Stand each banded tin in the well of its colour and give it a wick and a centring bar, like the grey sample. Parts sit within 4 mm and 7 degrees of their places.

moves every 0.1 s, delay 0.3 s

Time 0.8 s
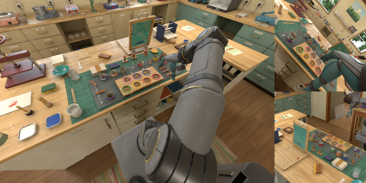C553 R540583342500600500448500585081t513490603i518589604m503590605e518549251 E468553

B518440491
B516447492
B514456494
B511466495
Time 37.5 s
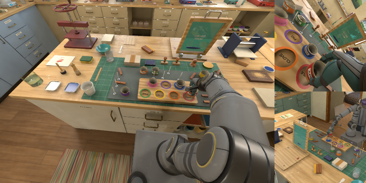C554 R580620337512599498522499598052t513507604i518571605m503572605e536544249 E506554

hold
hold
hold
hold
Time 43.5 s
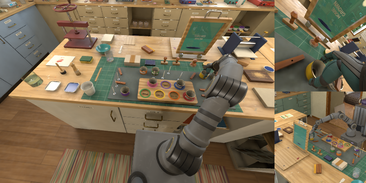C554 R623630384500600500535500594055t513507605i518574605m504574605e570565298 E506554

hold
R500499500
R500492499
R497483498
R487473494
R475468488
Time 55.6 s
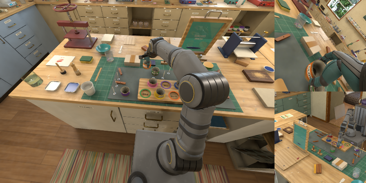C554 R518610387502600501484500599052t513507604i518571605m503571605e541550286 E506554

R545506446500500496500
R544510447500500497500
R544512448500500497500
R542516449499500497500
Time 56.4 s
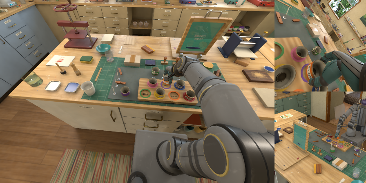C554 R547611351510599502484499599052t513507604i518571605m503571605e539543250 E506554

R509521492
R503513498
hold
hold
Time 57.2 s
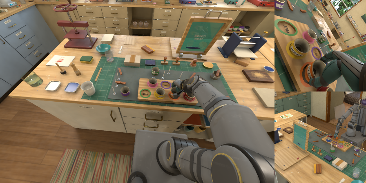C554 R557623339512599502484500599052t512507604i518571605m503571605e540544244 E506554

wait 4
R500500502
hold
hold
hold
Rt501504500i499497500
hold
hold
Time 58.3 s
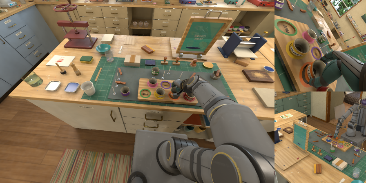C554 R557623339512599502484500599052t512507604i518571605m503571605e540544244 E506554

R501502500
R501505500
R501507500
R501507500
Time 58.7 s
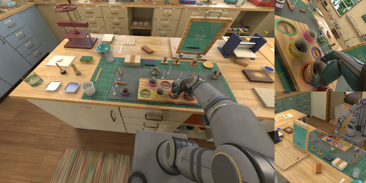C554 R557623339512599502484500599052t513506604i517571605m503571605e540544244 E506554

R499505500
R498504500
R499503500500500503500
R502504501499500507500
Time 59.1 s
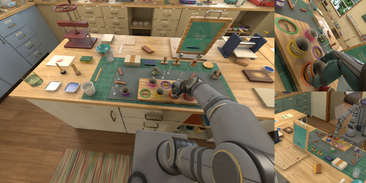C554 R558625339512599502484500599052t513506604i517571605m503571605e541544245 E506554

R504505501499500509500
R505506502499500509500
R503505501499500507500
R502503501
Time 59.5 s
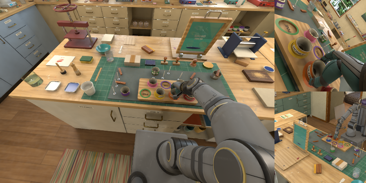C554 R557627339507600501484500599052t513506604i517571605m503571605e542544245 E506554

hold
hold
hold
Rt500502500i500498500m500499500
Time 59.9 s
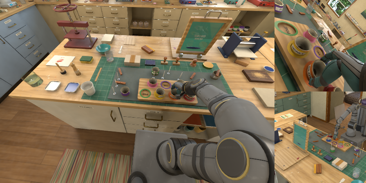C554 R558628339500600500484500599052t513506604i517571605m503571605e544544248 E506554

R500499501t501500500i500499500m500499500
R500498501t500499500i500501500m500501500
R500496500t500498500i500502500m500502500
R501490500t500498500i500503500m500503500
R500482501t500497500i500503500m500504500
R498471506t500494500i500507500m500507500
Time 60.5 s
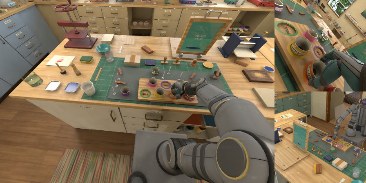C554 R558628339500600500484500599054t513505604i517572605m503571605e544544248 E506554

R495464514
R488465529
R482472542
R477481552
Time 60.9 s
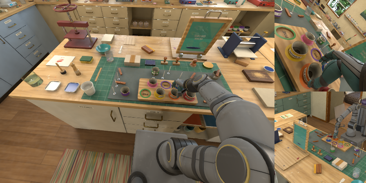C554 R557621340500600500484500599064t513501605i517578605m503577605e543544246 E506554

R476487556
R475493558
R475496558
R475501558
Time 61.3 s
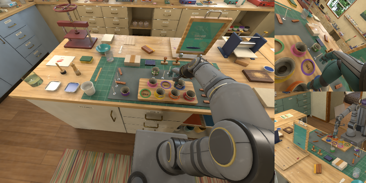C554 R551611354500600499484501599069t513498604i517580605m503579605e542543253 E506554

R475504557
R476509555
R478513551
R482519541
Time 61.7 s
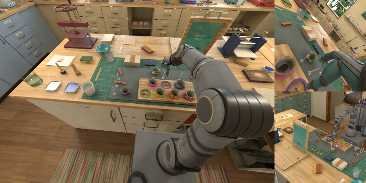C554 R543610374500600499484501599069t513498604i517580605m503580605e543544270 E506554

R488523529
R493522517
R498518508
hold
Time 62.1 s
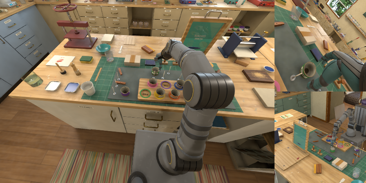C554 R535615390500600499484501599069t513498604i517580605m503580605e542550287 E506554

R501505500
hold
hold
hold
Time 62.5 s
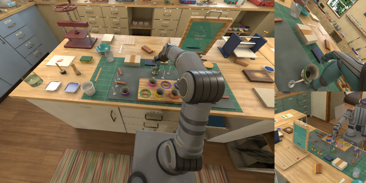C554 R534621393500600500484500599069t513498604i517580605m503580605e542553292 E506554

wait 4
R501499499
hold
hold
hold
R500505500
R500511500t500503500i500497500m500497500
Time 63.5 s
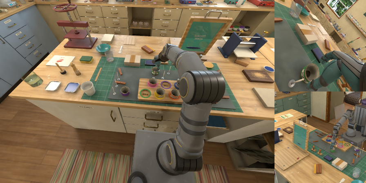C554 R534621393500600500484500599069t513498604i517580605m503580605e542553292 E506554

R500517500t500505500i500495500m500495500
R501520500t500505500i500495500m500495500
R501520500t500505500i500495500m500495500
R501517500t500505500i500495500m500495500
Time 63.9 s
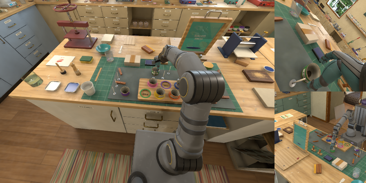C554 R534623393500600500484500599066t513500604i517578605m503578605e542553292 E506554

R501513500t500505500i500495500m500495500
R500508500t499505500i500495500m500495500
R500504500t500502500i500499500m501500500
Rt500504500i500498500m500499500
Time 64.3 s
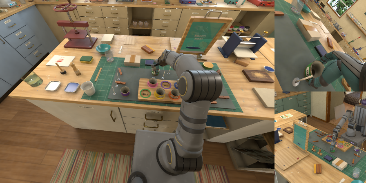C554 R534630393500600500484500599054t513506604i517572605m503572605e542554294 E506554

hold
Rt500505500i500497500m500498500
Rt500504500
R501499500
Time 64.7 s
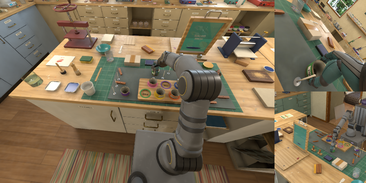C554 R534631393500600500484500599052t513507604i517571605m503571605e542555295 E506554

R501491500
R501480500
R500463501
R500451499
R497444493500500498500
R493445483500500497500
R485460466500500496500
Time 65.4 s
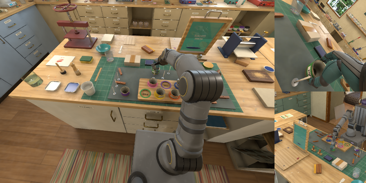C554 R534625393500600500484500599052t513507604i518571605m503571605e542553293 E506554

R479478451501500496500
R475495441501500496500
R473504438500500496500
R472510438500500496500
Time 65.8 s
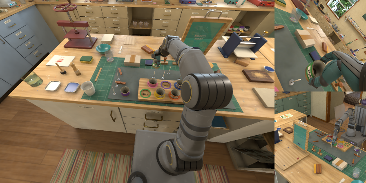C554 R531607388503600500483500599052t513507604i518571605m503571605e540549285 E506554

R472514439500500496500
R473519441500500496500
R476524445
R481528456499500498500
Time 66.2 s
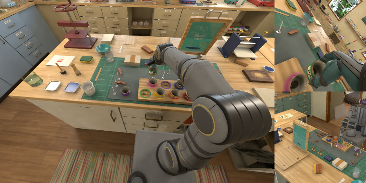C554 R522607367508600502484500599052t513507604i518571605m503571605e541543266 E506554

R486530467
R492527481
R496522491
R499513498
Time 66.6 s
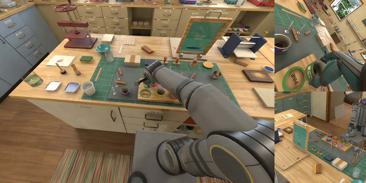C554 R514615348511599502484499599052t513507604i518571605m503571605e543543252 E506554

hold
hold
hold
hold
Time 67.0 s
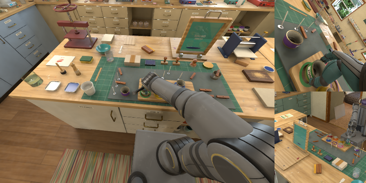C554 R512623343512599502484500599052t513507604i518571605m503571605e542543251 E506554

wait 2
R502502500
R502504499
R502506499
R501506500
R500505501
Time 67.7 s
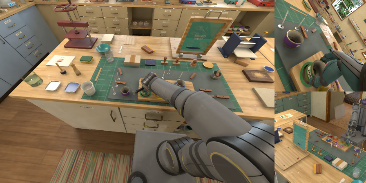C554 R512623343512599502484500599052t513507604i518571605m503571605e542543252 E506554

R498504501
R499503500500500503500
R502504500499500506500
R504505500498500509500
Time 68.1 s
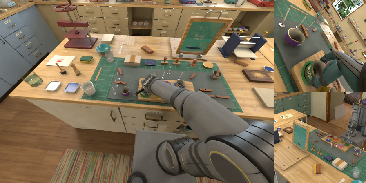C554 R512625343512599502484500599052t513507604i518571605m503571605e541543252 E506554

R505506501498500509500
R504505502499500507500
hold
hold
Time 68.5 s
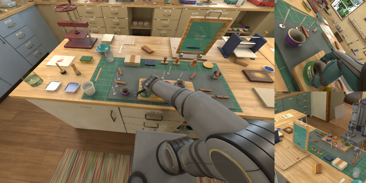C554 R512627343506600501484500599052t513507604i518571605m503571605e542543253 E506554

hold
hold
Rt501504500
hold
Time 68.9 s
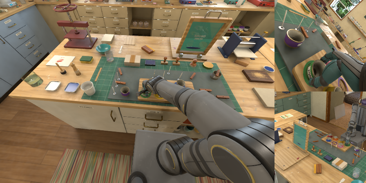C554 R512628343500600500484500599052t513507604i518571605m503571605e543543253 E506554

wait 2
Rt500502500i500499500m500499500
Rt499500500i500499500m500500501
R501499500t500499500i500501500m500501500
R501497500t500498500i500502500m500502500
R500489500t500498500i500503500m500503499
R499481501t500497500i500503500m500503500
R495469502t500494500i500507500m500507500
R488463502
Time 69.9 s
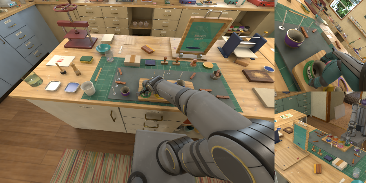C554 R512628343500600500484500599055t513505604i518573605m503573605e543543253 E506554

R470472503
R453487504
R443503505
R443510505
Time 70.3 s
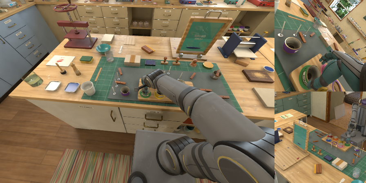C554 R510617343500600500484500599067t513500604i518579605m503579605e544543250 E506554

R449512505
R458512504
R469510503
R479507502
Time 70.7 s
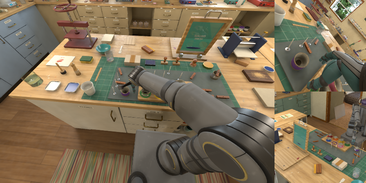C554 R491618345501600500484501599069t513499604i518580605m503580605e540543257 E506554

R489503501
hold
hold
R501500501
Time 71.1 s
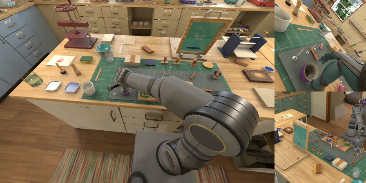C554 R480621345501600500484500599069t513499604i518580605m503580605e536544266 E506554

hold
R501501501
R501504500
R501510500t499503500i500497500m500497500
R501516500t499506500i500495500m500495500
R501520500i500495500
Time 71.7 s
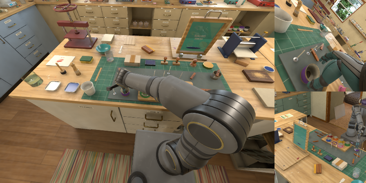C554 R479621346500600500484500599069t513499604i518580605m503580605e535544267 E506554

R501519500t500505500i500495500m500495500
R501517500t500505500i500495500m500495500
R501512501t500505500i500495500m500495500
R501508501t500505500i500495500m500495500
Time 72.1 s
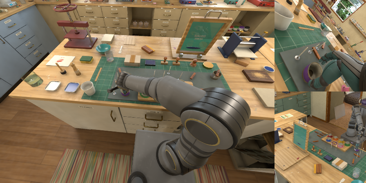C554 R479626345500600500484500599060t512503604i518576605m503576605e535544269 E506554

Rt500502500i500499500m500499500
Rt500504500i500498500
hold
Rt500505500i500497500m500498500
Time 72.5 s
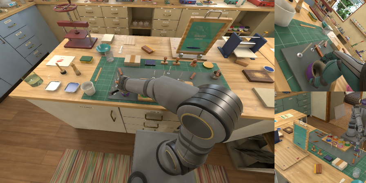C554 R479631345500600500484500599052t513507604i518571605m503572605e534545271 E506554

hold
R501499500
R501492500
R503483501
R509470503
R518462504500501500500
R533462507500502499500
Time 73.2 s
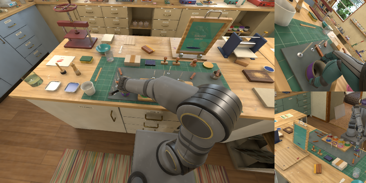C554 R479631345500600500484500599052t513507604i518571605m503572605e534545271 E506554

R545467510500503498500
R555474513500503497500
R559480513500503497500
R561486513501503497500
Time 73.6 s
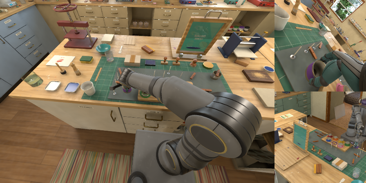C554 R485619346500600500485500599052t513507604i518571605m503572605e537543264 E506554

R562490514501503497500
R563494514500503496500
R563497514500504496500
R563501514500504496500
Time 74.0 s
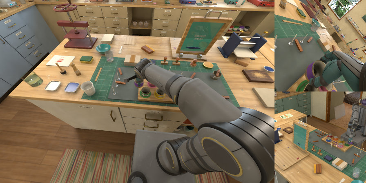C554 R504612351503600500488500599052t513507604i518571605m503572605e540543257 E506554

R562505514500504496500
R559511514500503496500
R554517512500503497500
R541524509
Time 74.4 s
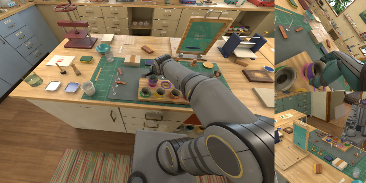C554 R525610356508600500492500600052t513507604i518571605m503572605e542543255 E506554

R529527506
R515525503500501499500
R507520502
R502512501
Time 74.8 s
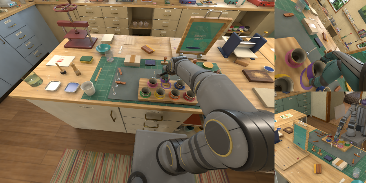C554 R544615360511599500496500600052t513507604i518571605m503572605e543543260 E506554

hold
hold
hold
hold
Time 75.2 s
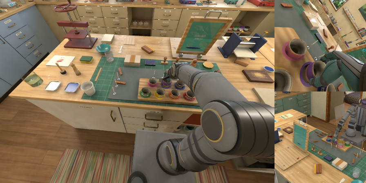C554 R548623360512599500497501600052t513507604i518571605m503572605e543543263 E506554

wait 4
R501501500
R501503500
R501505500
R500506501
R499505501
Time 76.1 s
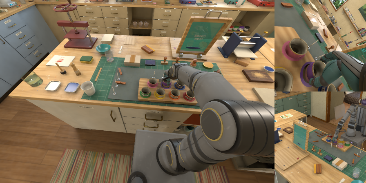C554 R548624360512599500497500600052t513507604i518571605m503572605e543543264 E506554

R498504500
R499504500500500503500
R501504500500500506500
R504506500500500509500
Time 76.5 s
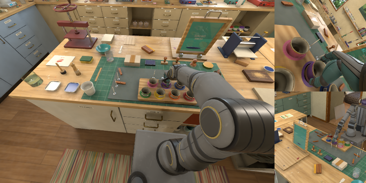C554 R548625361512599500497500600052t513507604i518571605m503572605e543543265 E506554

R505506500500500509500
R504505501500500507500
hold
hold
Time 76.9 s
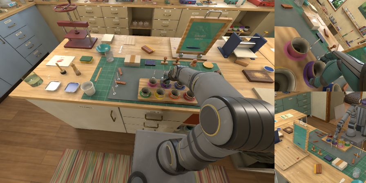C554 R548627360505600500497500600052t513507604i518571605m503572605e543543265 E506554

hold
hold
Rt500502500i500499500m500499500
R500499500t500499500i500499500m500499500
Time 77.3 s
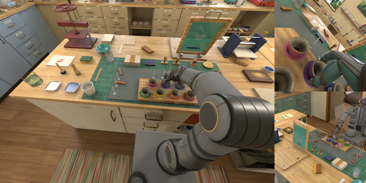C554 R548628361500600500497500600052t513507604i518571605m503572606e543544267 E506554

R501498500i500501500m500501500
R501497500t500498500i500502500m500502500
R501493500t500498500i500503500m500503500
R501488500t500497500i500503500m500504500
R500483500t500493500i500508500m500507500
R500481501t500494500
R500483501i500504500
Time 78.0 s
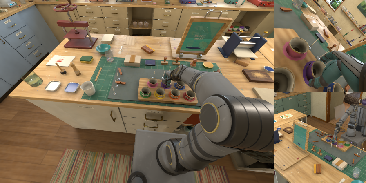C554 R548627360500600500497500600057t512504604i518573605m503574606e543543266 E506554

R501486501
hold
hold
hold
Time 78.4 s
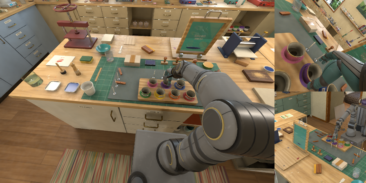C554 R548621361500600500497500600069t512498604i518580605m503580606e543543263 E506554

hold
Ri499501500m500499500
R500500500t500498500i498503500m500489498
Rt501495500i497506500m501467484
Rt500493499i496507499m501461469
Rt501494499i497505499m502472464
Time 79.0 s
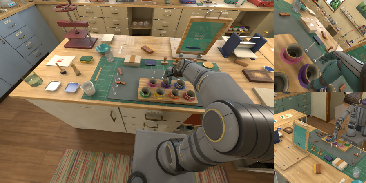C554 R548619361500600500497500600070t512498604i517581605m503579605e543543262 E506554

Rt500496499m501488476
hold
Rm500498494
Rm500499495
